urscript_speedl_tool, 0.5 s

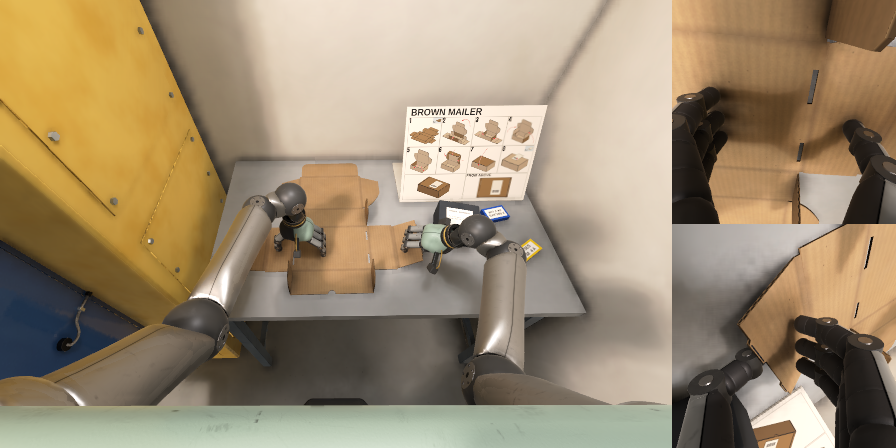R 227 758 468, -38 85 37, -88 -46 15, 20, tips 0 -19 145, 23 18 146, 0 18 146, -23 18 146. L -105 774 472, 1 100 5, -100 1 -2, 112, tips 0 66 145, 23 -65 147, 0 -64 147, -23 -64 147. Base. Head 0 54. Camera 1644, 0 81 58, 100 0 0

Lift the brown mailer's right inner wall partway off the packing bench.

speedl(in_tool([0.005, 0.044, -0.024, -0.01, -0.10, -0.28]), a=5) # right
rq_move(228) # right
set_thumb([0.000, -0.008, 0.000]) # right
set_index([0.000, -0.011, 0.000]) # right
set_middle([0.000, -0.011, 0.000]) # right
set_ring([0.000, -0.011, 0.000]) # right
speedl(in_tool([0.000, 0.001, 0.000, 0.00, 0.00, 0.00]), a=5) # left
rq_move(57) # left
set_thumb([0.000, -0.002, 0.002]) # left
set_index([0.000, 0.002, -0.001]) # left
set_middle([0.000, 0.000, 0.000]) # left
set_ring([0.000, 0.000, 0.000]) # left
set_base([0.000, 0.000, 0.000])
set_head([0.00, 0.00])
